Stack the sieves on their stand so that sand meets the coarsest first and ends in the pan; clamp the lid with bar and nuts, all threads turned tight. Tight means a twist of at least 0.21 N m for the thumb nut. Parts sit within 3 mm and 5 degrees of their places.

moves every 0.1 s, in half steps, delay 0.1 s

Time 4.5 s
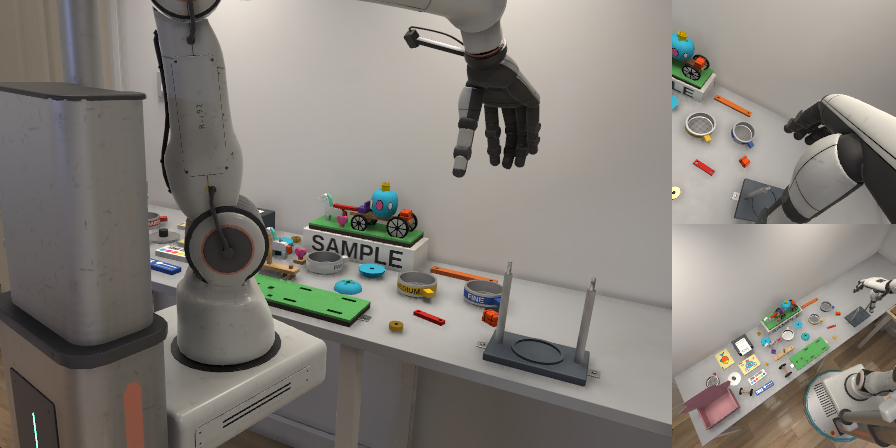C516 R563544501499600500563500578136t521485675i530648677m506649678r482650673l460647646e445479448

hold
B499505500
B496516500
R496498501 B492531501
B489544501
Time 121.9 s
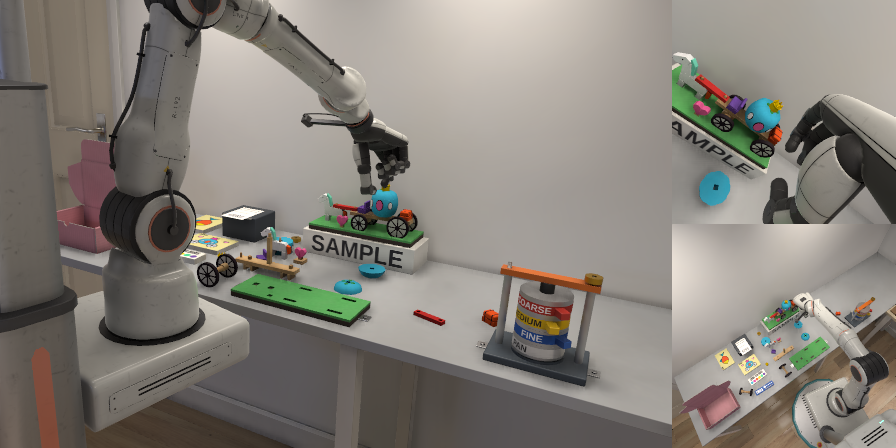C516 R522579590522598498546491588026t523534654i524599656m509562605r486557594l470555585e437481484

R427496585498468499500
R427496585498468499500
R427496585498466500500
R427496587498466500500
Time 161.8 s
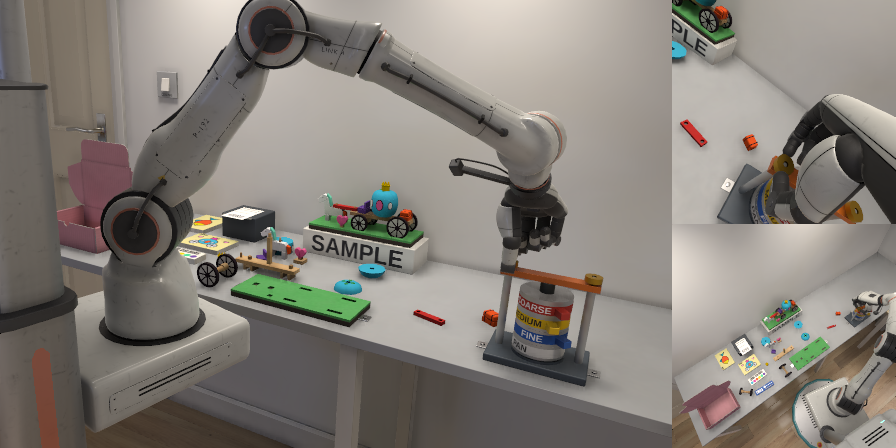C516 R582593498502600504544496590010t524544654i525589655m509562604r486557592l470556583e473493466

Rt502519492i503483492m500500495r500500496l501501496
R498496500500506500500t502520491i503481491m500500495r500500496l501501496
R498496500500516500500r500500496
R498496500498524499500m500500496r500501496l500501497
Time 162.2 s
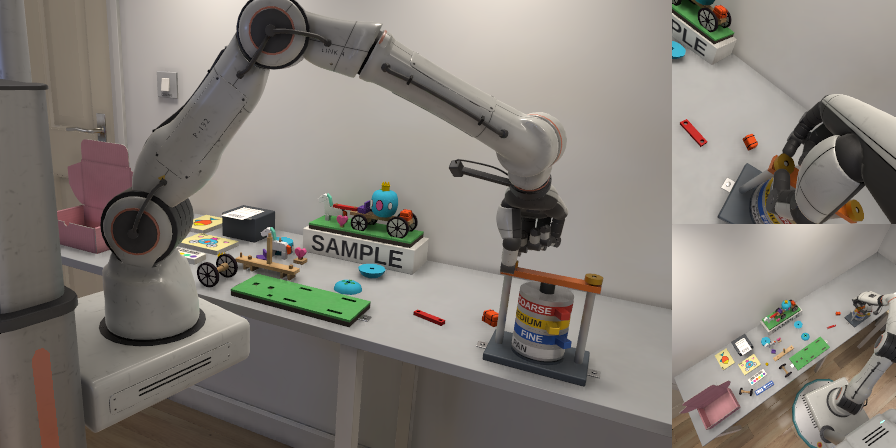C516 R582593498502600504547496588008t524545654i525588655m509561597r486557587l470557578e472492466

R498496500498532499500m500500496r499501496l500501497
R498496500500538500500
R498496500500538500500m500501496r499501496l500501497
R498496500500538498500
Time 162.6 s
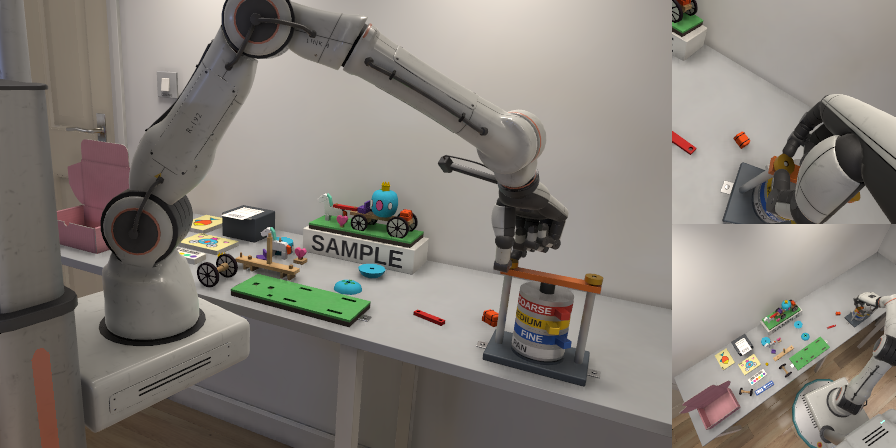C516 R582593497502600503567496574008t524545654i525588655m509561593r486558583l470558575e465489467

R498496500500538498500
R498496500500538498500m500502498r500502498l500501499
R500496500498538499500
R500496500498538499500
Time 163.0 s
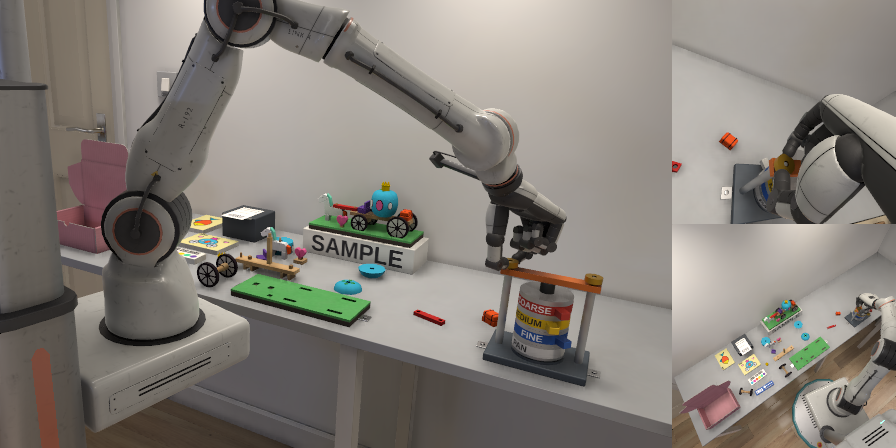C516 R581593497503600503585496553009t524546654i525588655m509563590r486559580l469559573e459486469

R498496500498538500500
R498496500498534500500
R500496500500532498500
R500496500500532498500
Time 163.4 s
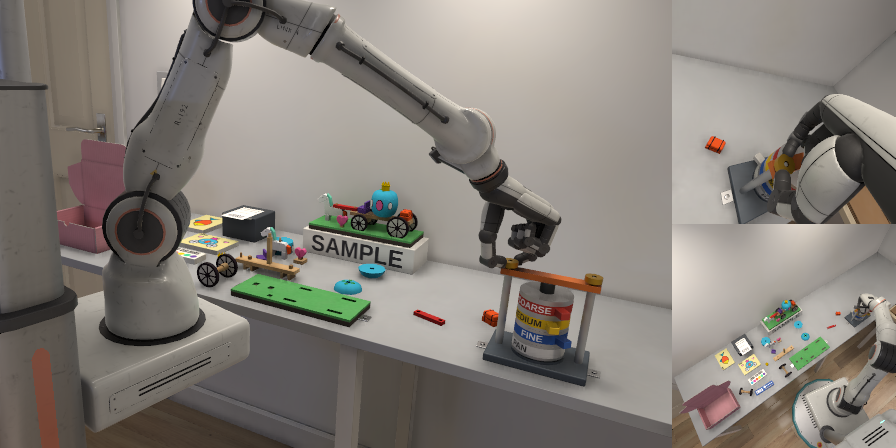C516 R581593497503600501596496528009t523545654i525588656m509564589r486560580l469559572e455484471

R500496500498532500500
R500496500498530500500t505521491r500501499
R500496500498532500500
R498496500498534500500
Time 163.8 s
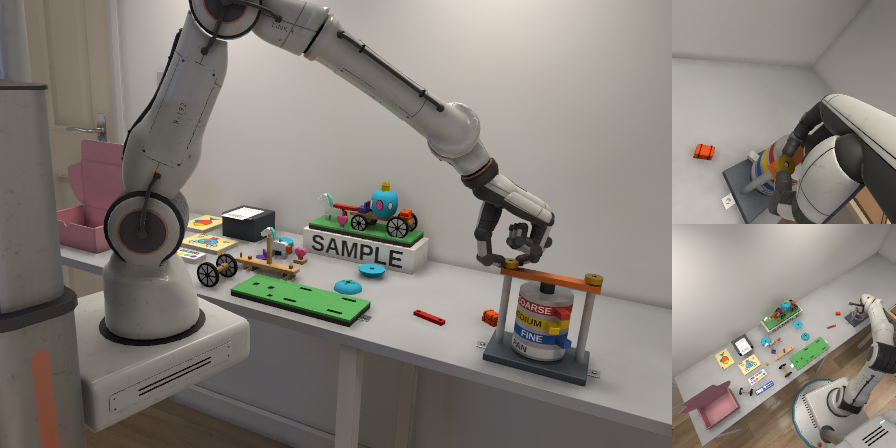C516 R581593497504600501600496506009t521545654i525588656m509564589r486560579l469559572e454484473

R500496498498538500500
R500496498498540500500
R500496498498536500500
R500496498498526500500t508521490
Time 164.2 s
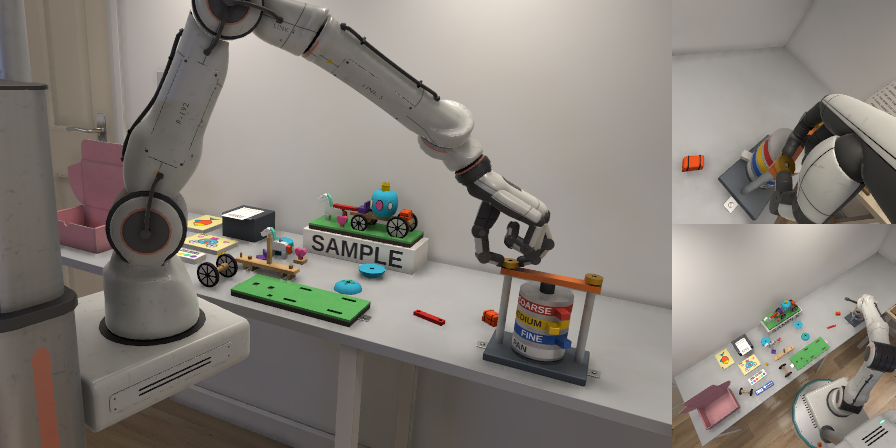C516 R581593497504600500598496479009t520545654i526588656m509564589r486561579l469559572e455484476

R500496498498518500500
R500496498500514500500
R499496496500514500500
R499496496499516502500t510521490
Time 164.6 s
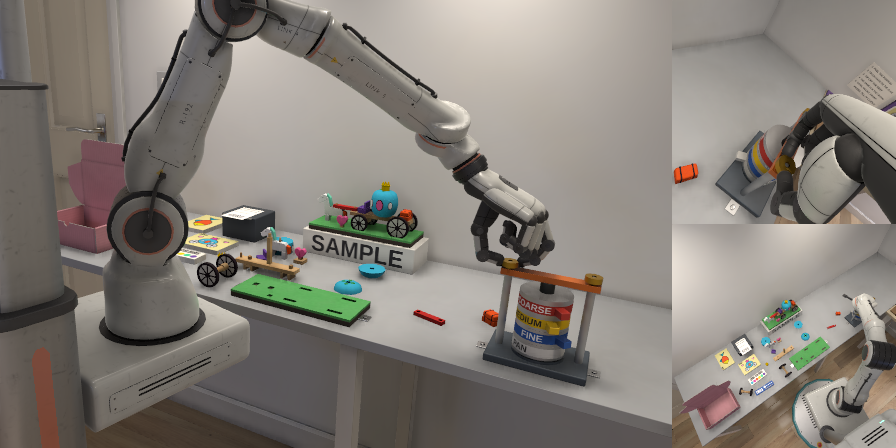C516 R581593497505600499595495468009t519545654i526588656m509564589r486561579l469559572e455484477

R498498499500498500500
hold
hold
hold
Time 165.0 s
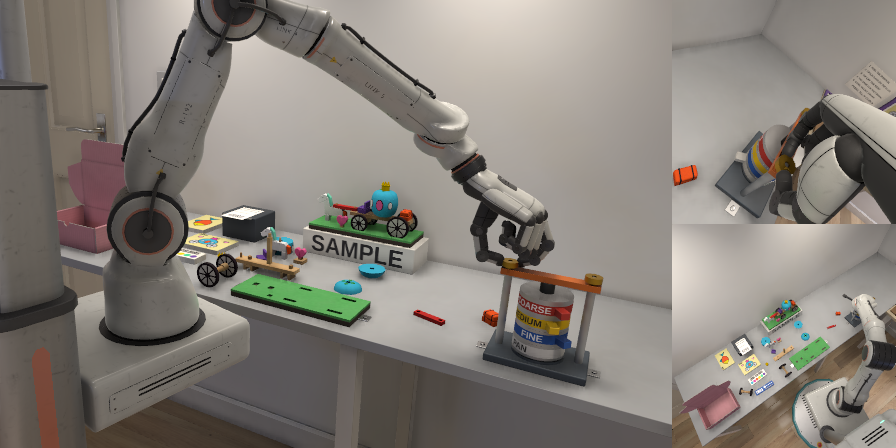C516 R581593497506600499595494469010t521545654i526588656m509564589r486561579l469559572e455484477

hold
R500496498500502500500t508518493i502484492
Rt504508497i501493497
R498494499500500500500t500499500i500501500
R498492499t500499500
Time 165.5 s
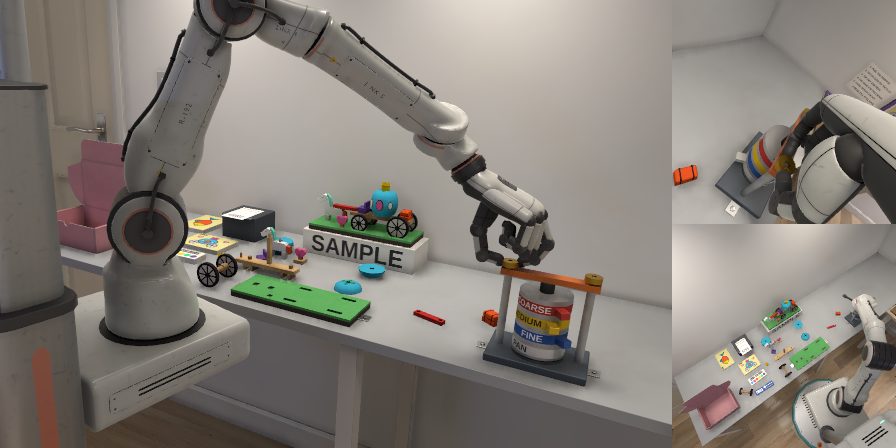C516 R581592497506600499595494469011t521545654i526589656m509564589r486561579l469559572e454484477

R498482500t500498500i500502500
R498470500t500498500i500502500
R493448498t500496500i500505500m500500501r500500501l500500501
R489428497t501491500i499509500m500499507r500496504l500500504
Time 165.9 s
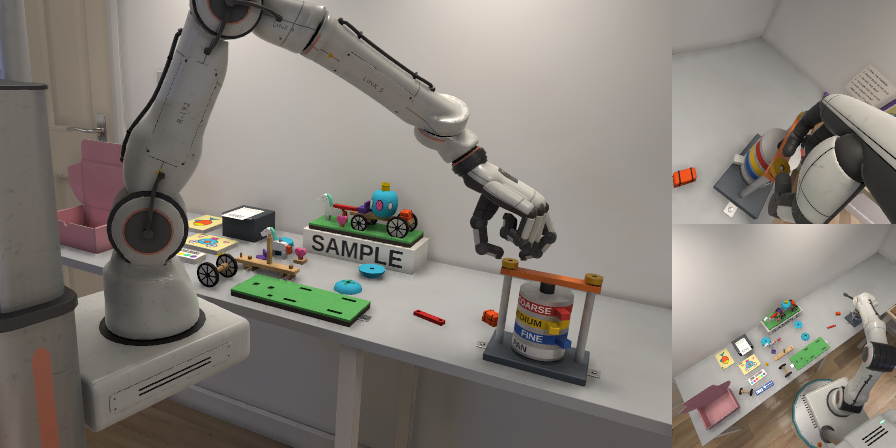C516 R581586497506600499595494469015t521542654i525592656m509564589r486561579l469559572e452483476

R476416494t501492501i498508500m500499508r500497509l501497507
R460418489t502495500m500500508r500498506l501497508
R449428486t501498500m500500508r500499504
R445440485t501499500m500499507r500500503
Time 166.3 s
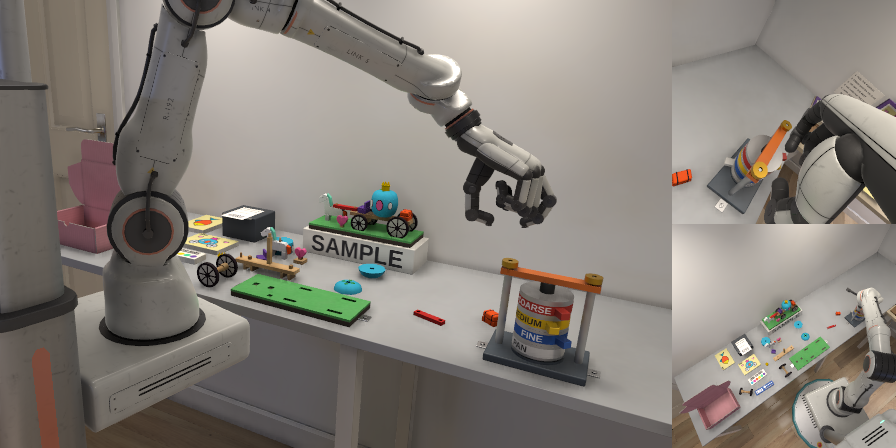C516 R574569495507600499595494469026t523534654i524599656m509563599r486557587l469556581e440480472

R454458489m500499506l501500502
R467474492r500500503l501500502
R484488496r500500503l501500502
Rr500500503l500499502
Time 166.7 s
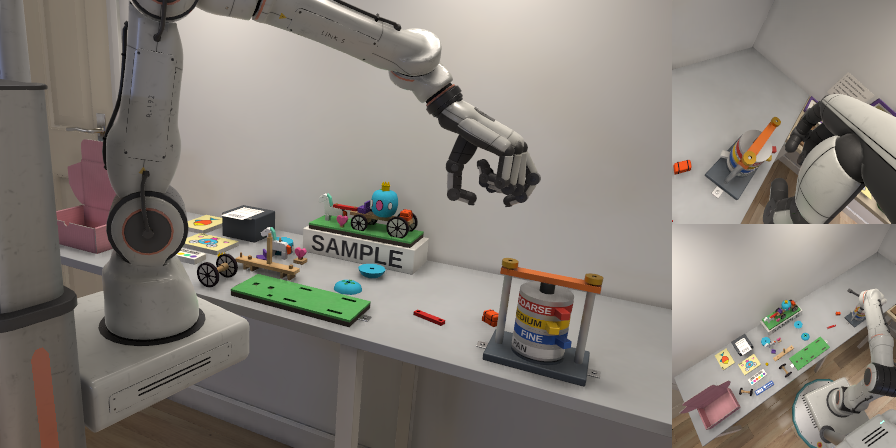C516 R566562494507600499595494469026t523533655i524600656m509562605r486557591l470556583e432479470

Rr500500503
hold
hold
hold
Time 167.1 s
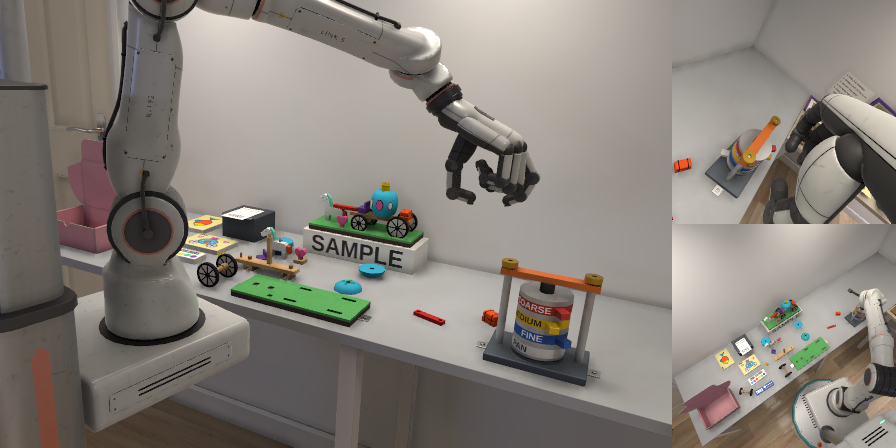C516 R566563494506600499595494469026t523533655i524600656m509562605r486557593l469555584e432479470

hold
hold
hold
hold
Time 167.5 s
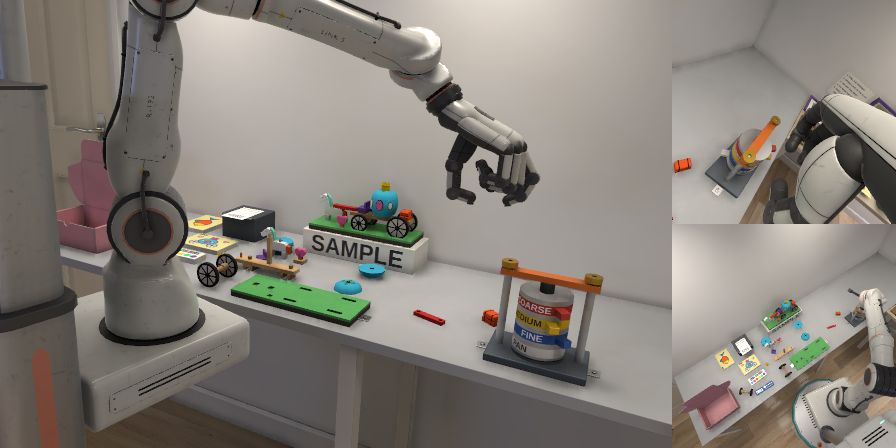C516 R566563494506600499595494469026t523533655i524600656m509562605r486557593l469555584e432479470

hold
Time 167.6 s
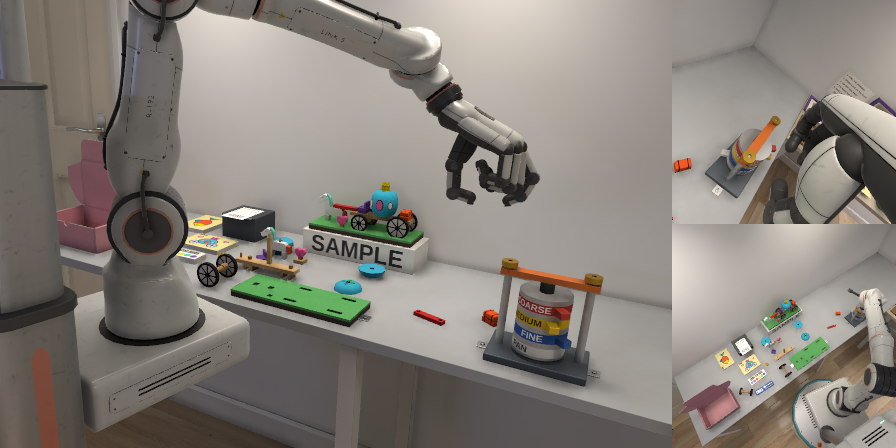C516 R566563494506600499595494469026t523533655i524600656m509562605r486557593l469555584e432479470

hold
hold
hold
hold
R500500498
hold
hold
hold
R498498500
done
